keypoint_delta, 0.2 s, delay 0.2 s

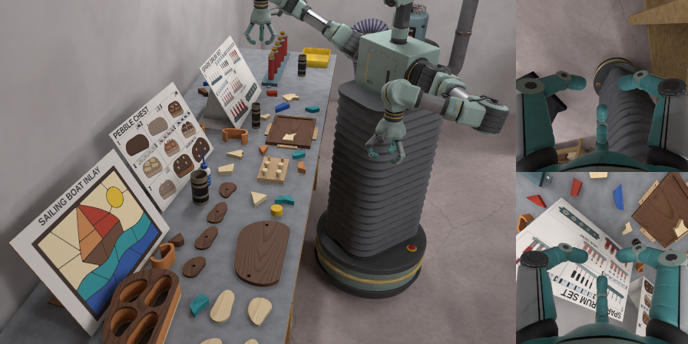R 11 682 2004, 0 100 1, -8 1 -100, 45, tips 0 -30 132, 27 15 133, -27 15 133. L 429 863 1379, 0 100 0, -100 0 8, 49, tips 0 33 133, 28 -16 133, -28 -16 133. Base. Camera 981, 0 55 83, 100 0 0

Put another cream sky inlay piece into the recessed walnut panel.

R499500499501501505501501496t500500500i500500500m500499500 L500500500495500500504500500t500500500i500499501m500500500 B520538359
